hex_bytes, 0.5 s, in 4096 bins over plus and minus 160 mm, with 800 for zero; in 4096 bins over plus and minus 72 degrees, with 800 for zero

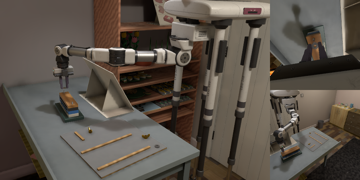R -411 538 1464, 1 100 0, 88 -1 47, 22. Base. Camera 677, 1 35 94, 100 -3 0

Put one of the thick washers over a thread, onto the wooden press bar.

86F7F385F800800800DBA800800800
